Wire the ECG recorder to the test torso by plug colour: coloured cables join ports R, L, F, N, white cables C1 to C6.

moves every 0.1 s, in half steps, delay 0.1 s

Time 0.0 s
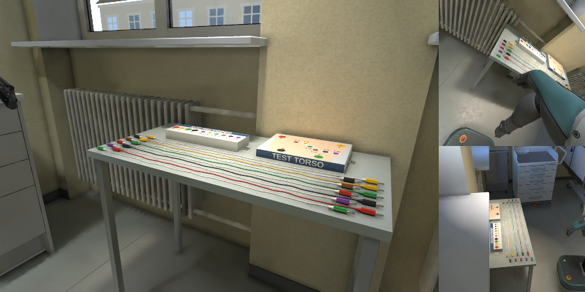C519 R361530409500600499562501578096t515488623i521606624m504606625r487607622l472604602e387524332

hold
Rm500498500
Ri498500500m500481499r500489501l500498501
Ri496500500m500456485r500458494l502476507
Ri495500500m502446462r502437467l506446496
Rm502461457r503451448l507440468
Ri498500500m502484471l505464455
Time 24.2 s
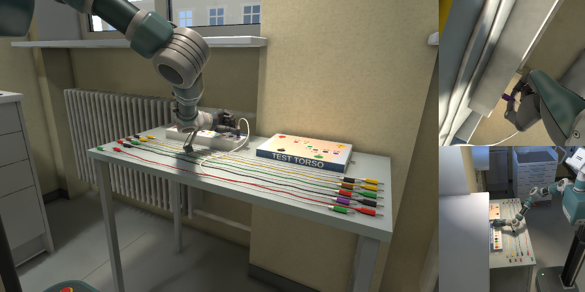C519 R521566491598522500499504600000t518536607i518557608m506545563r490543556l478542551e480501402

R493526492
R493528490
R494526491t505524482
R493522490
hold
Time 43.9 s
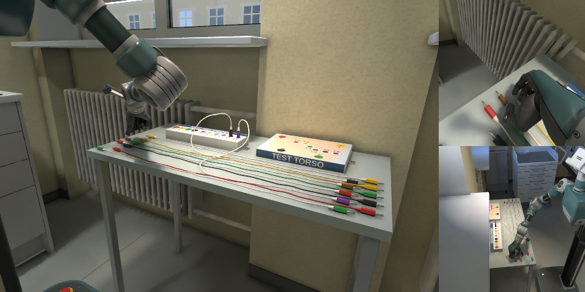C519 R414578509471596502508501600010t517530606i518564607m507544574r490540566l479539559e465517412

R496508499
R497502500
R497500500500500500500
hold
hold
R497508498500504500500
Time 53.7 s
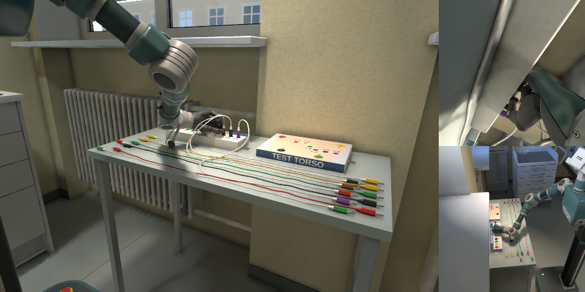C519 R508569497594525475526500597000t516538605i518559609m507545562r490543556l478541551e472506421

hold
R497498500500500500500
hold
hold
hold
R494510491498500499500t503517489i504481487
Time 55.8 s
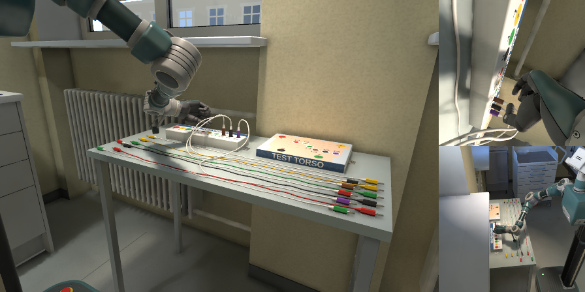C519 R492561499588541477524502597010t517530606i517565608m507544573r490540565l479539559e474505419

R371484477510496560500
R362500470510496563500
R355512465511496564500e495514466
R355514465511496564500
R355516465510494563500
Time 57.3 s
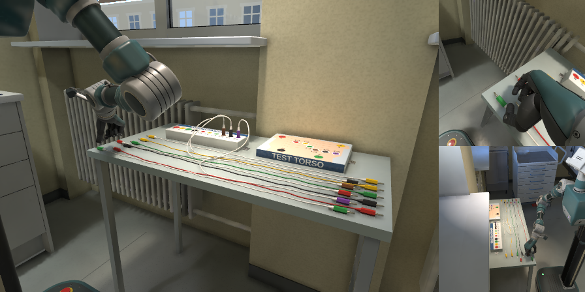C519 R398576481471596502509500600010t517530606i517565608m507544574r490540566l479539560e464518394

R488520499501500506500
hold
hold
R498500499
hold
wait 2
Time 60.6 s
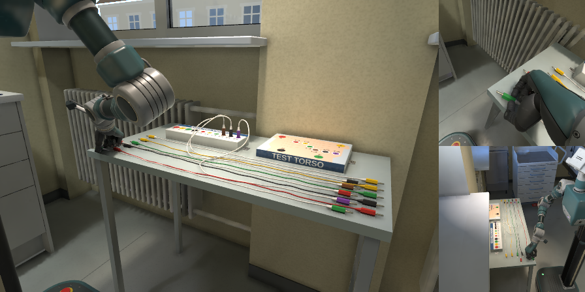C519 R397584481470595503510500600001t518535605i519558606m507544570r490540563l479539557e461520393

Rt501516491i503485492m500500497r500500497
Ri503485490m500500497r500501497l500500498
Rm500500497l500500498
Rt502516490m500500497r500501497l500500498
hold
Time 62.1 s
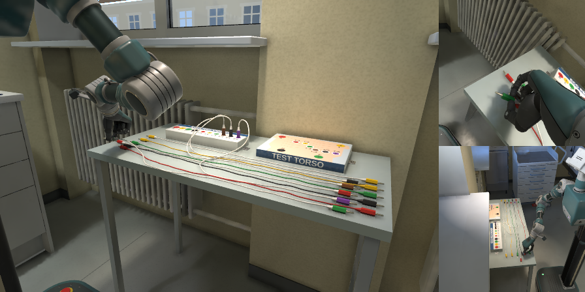C519 R414571483498600499516501599001t518536605i519558608m507545562r490543555l478542550e466516398

R630444531487512425500t502513493i502487492
R634452532487508425500t502514492i502485490
R641462532489504429500t502516491i502484489e528468542
R644472532491498436500e536460525
R649484533494490442500t502514492i503486491e540454508
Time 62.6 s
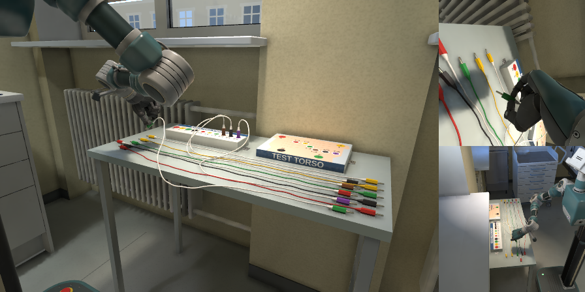C519 R450559491555583489521499598000t518536605i519558608m507545562r490543555l478542550e472510410

R649492533493484447500t501511493i502488492e538454496
R647496534493482450500t502513493i503486491e534456491
R643498534495482451500t502515491i501484489e529464492
R629504528496482456500t502516491i500484488e520472493
R611510522496484462500e515480497
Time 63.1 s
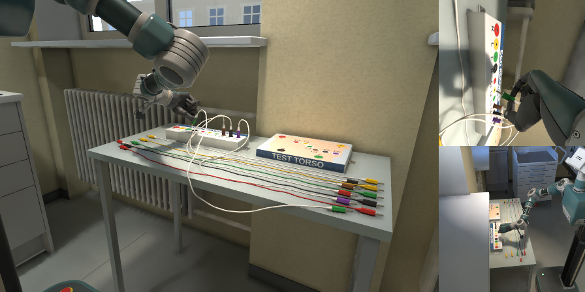C519 R488557499585552495506499600000t519536605i519557608m507545562r490543555l478542550e480500409

R582514517498488473500i503484489
R556516512499490482500t501518489i504482488
R531514509500494490500
R515510504499496494500t501514492i503485491
R503506500t501510495i502489494m500501499
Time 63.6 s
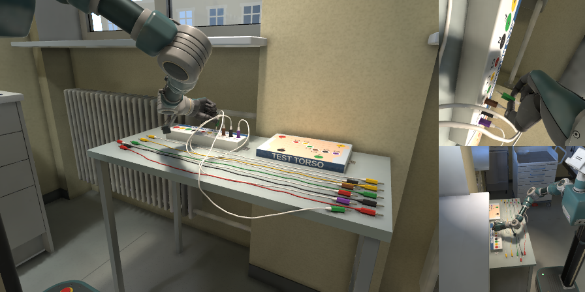C519 R503560502592538501499500600000t518536606i518557608m507545562r490543555l478542550e481499409

R498502499t501508496i502490495m500501500
hold
Rm500500501
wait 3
R497496498
hold
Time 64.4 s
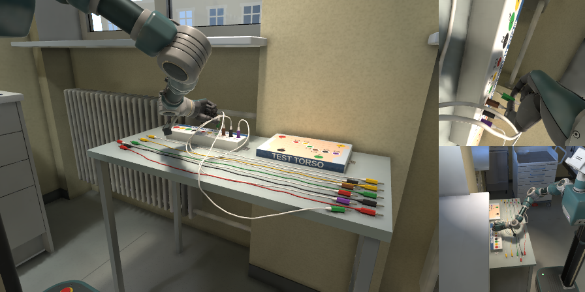C519 R503560502593538501499500600001t518535606i519557608m507546563r490543555l478542550e481499409

hold
hold
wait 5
R494502501499500492500
R490504503497500485500
R486508502494500478500
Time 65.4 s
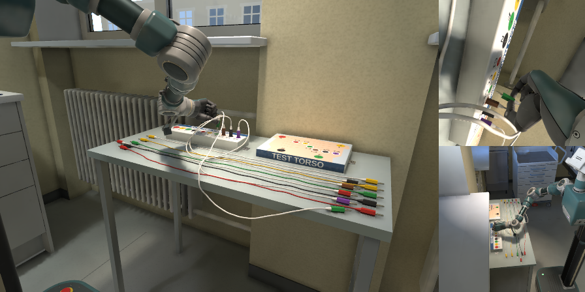C519 R503560502594535501499501600001t518535606i519557608m507546563r490543555l478542550e480501410

R488508503494500478500
R489510502496500482500
R494508501497500490500
R496508499498500496500
R498508499
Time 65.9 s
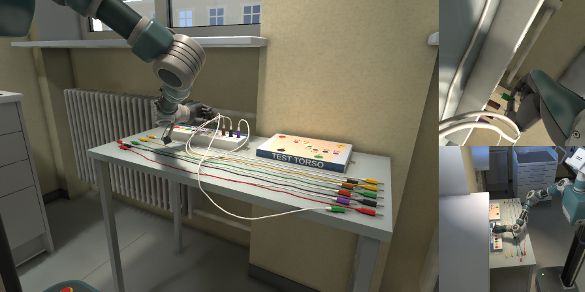C519 R501562503598522500499505600001t518535606i519557608m507546563r490543555l478542550e477504413

R497510500
R498508499
hold
Rt501510495i502490494
Rt501512494i502488493
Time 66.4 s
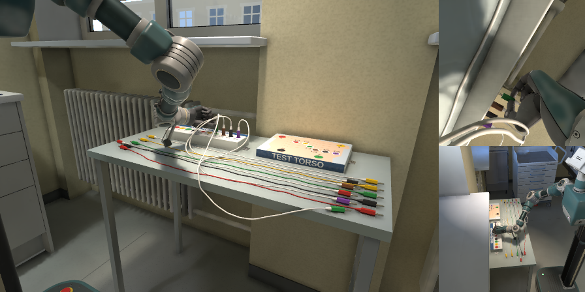C519 R501564503598522500499505600001t518535606i519557608m507546563r490543555l478542550e476505414

Rt502514493i503486492
Rt502516491i503484490
Rt502518490i504483489
Rt502520488i504481487
hold
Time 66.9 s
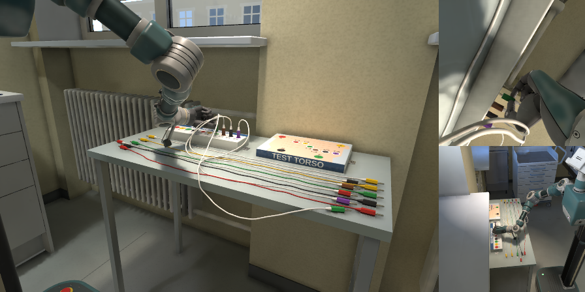C519 R501564503598522500499505600001t518536606i518557609m507546563r490543555l478542550e476505414

R498502499t504524484i506477482
R498506499502500501500t504525483i506476481
R498510496503500502500i506476480
R496514495t504525482
R496518495
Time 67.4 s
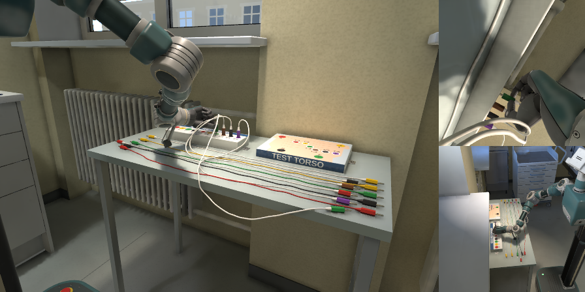C519 R501565502597523500499504600000t517536606i518557609m507546563r490543555l478542550e476505413

R495520494
R494524491
R494526491
R493522490
R493522490
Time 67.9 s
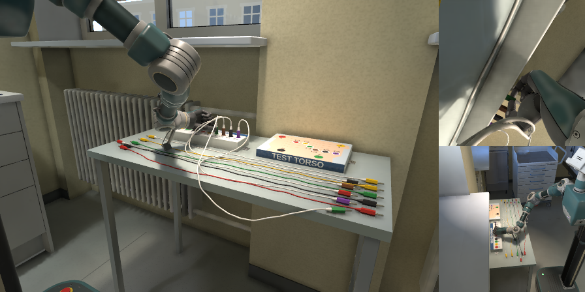C519 R501567502598522500499502600000t516537606i518558609m507546563r490543555l478542550e474507414

hold
hold
hold
hold
R494520491497500500500
R498500499500500500500
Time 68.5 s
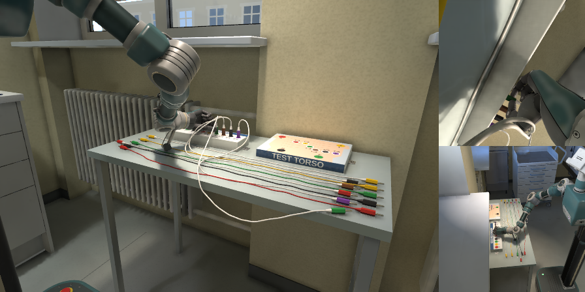C519 R501567502597522500499501600000t516537606i518558609m507546563r490543555l478542550e474507414

hold
R498500499
hold
R496498499500500500500
hold
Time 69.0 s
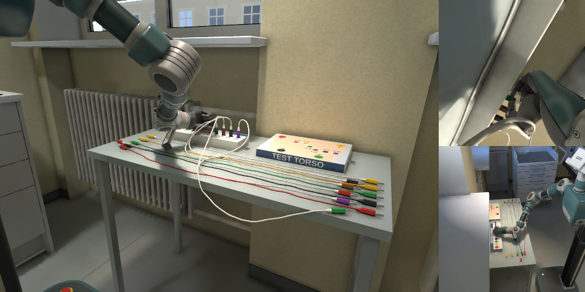C519 R501567502597523500499501600000t516537606i518557609m507546563r490543555l478542550e475507413

hold
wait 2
R495510494498500499500t504523484i505477482m500499501r500500501l500500501
R493518490497500498500t503512494i503488491m500499505r500497503
Rt501499500i500502497m500498508r500496506l501498504
R494514491t501493500i499507498m499500506r500498509l501498505
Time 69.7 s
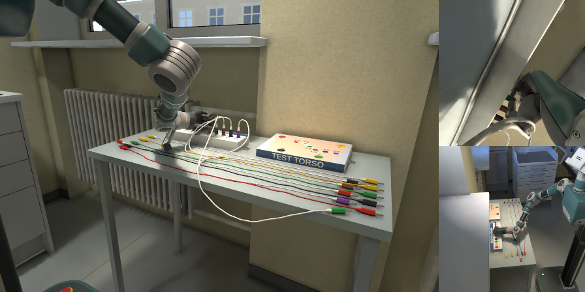C519 R501568502598522500499502600000t516537606i518559609m507544566r490541557l478542551e474507414

R498504496t502490500i500506498m499500506
R498492499501500498500t501493501i500504499m500500502
R498488503t500498500i500501500m500500502l500500502
R495488504m500500502r500500501
R486488502503500500500l500500502
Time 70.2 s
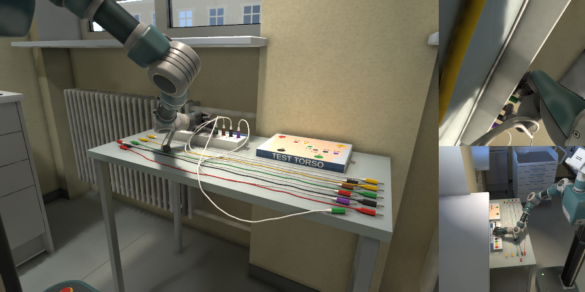C519 R500568501598522500499502600011t518529606i518566607m506544573r490540565l478540557e474507413

R474484501503502502500i500499500
R459474501507504508500l500500501
R448462503511508516500
R435456503517516528500l501500501
R426456509522522540500e493508510
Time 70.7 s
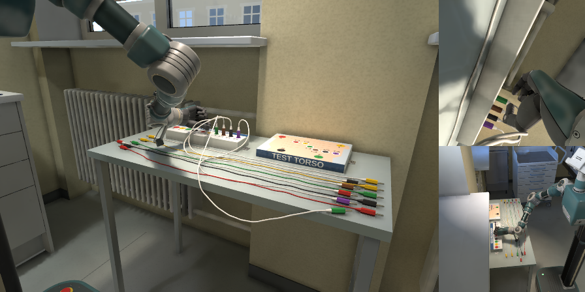C519 R492562502595530498503496600010t517529606i518565607m506544574r490540566l478540559e474508413

R419466517530526550500l501499501e484516518
R417480523535530557500e474524521
R414498527537534564500e461534521
R413510529537534566500e454538518
R413516529539534568500e452540514
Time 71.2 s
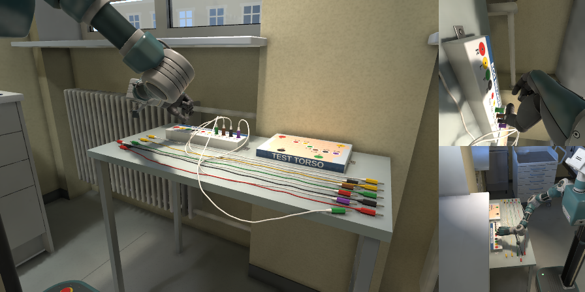C519 R471559507569572491534478591010t517529606i518565607m506544574r490540566l479539560e466514417

R414516527540534566500e451540508
R415518526540534566500e449540501
R417520527539534565500e446538494
R419524524537534564500e446536489
R425528523535532559500e447534484
